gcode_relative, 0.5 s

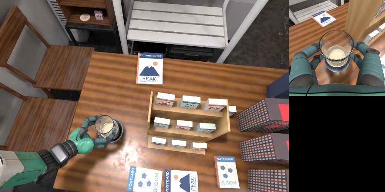R 409 -292 160, 11 -82 -56, -99 -14 0, 64, tips 19 -41 146, 18 39 146, -18 39 146, -18 -40 146. Camera 187 -326 837, 31 -24 -92, -62 -79 -1

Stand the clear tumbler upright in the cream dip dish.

G91 G1 X0.2 Y-0.3 Z-3.5 A0.0 B0.0 C0.0 S71.6
M100 (thumb) 0.3 -21.5 2.7
M100 (index) 0.0 29.0 5.2
M100 (middle) 0.0 29.4 5.9
M100 (ring) 0.0 -28.5 4.9
